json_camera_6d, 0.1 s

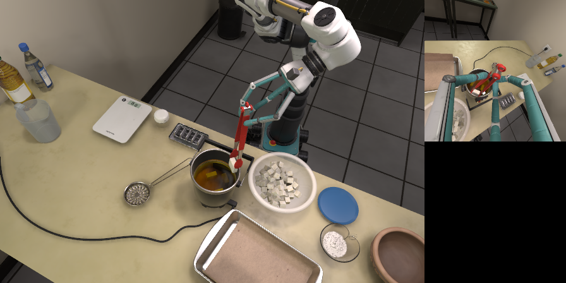R 86 -72 830, -75 54 38, -30 -79 54, 11, tips 0 -26 198, 4 2 198, -4 3 200. Base. Camera 1040, 3 -57 -82
{"arm": {"position": [0.086, -0.072, 0.830], "rotation": [-0.592, -0.290, -0.752, -0.299, -0.787, 0.540], "gripper": 0.011, "thumb": [0.000, -0.026, 0.198], "index": [0.004, 0.002, 0.198], "middle": [-0.004, 0.003, 0.200]}, "base": [0.000, 0.000, 0.000]}

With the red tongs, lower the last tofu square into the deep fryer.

{"arm": {"position": [0.090, -0.073, 0.831], "rotation": [-0.595, -0.290, -0.750, -0.298, -0.787, 0.540], "gripper": 0.020, "thumb": [0.000, -0.010, 0.194], "index": [-0.016, -0.009, 0.189], "middle": [0.018, -0.010, 0.188]}, "base": [0.000, 0.000, 0.000]}
